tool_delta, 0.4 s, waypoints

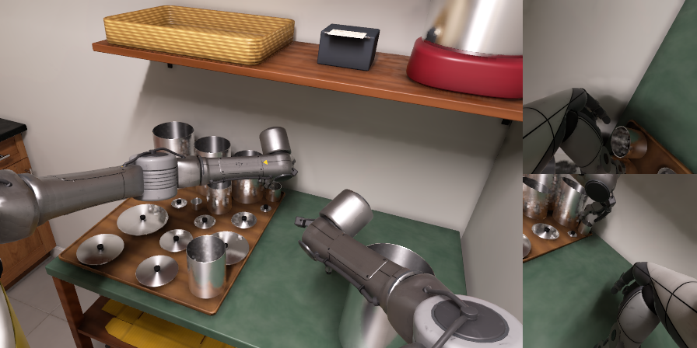R 193 628 668, 0 100 1, 24 -1 97, 57, tips 10 1 134, 16 101 135, 7 47 80, -11 43 71. L 78 655 1025, -28 94 20, -59 0 -81, 43, tips 12 -10 134, 16 -92 135, 7 -47 81, -11 -43 71. Base. Camera 733, 3 52 85, 100 -5 0

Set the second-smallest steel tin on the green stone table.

R500500500500500500501t500499500i500500500m500500500r500500501 L510500526500500500501t500500500m500500500r499500500 B500500500
